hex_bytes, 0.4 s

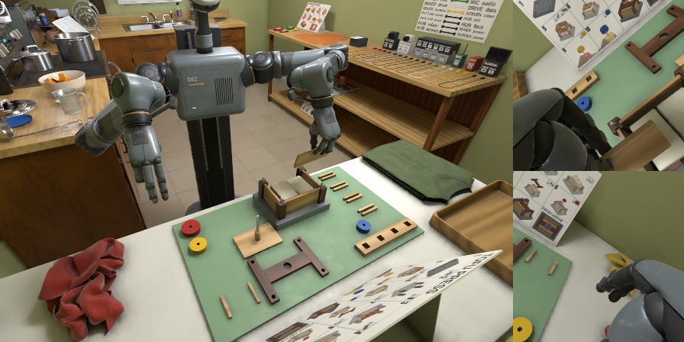R -241 419 516, 0 100 0, 31 0 -95, 96, tips 16 -12 122, 29 106 123, 6 107 124, -13 40 66. L 192 461 730, -11 96 26, -46 -28 84, 3, tips 17 -35 123, 24 -55 125, 6 -54 125, -14 -42 56. Camera 672, 0 60 80, 100 0 0

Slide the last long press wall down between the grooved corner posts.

7FC800800800800800000800800800800800800800800800800800800BC689E8D96367D9815FFF800800800800800800800800800800800800
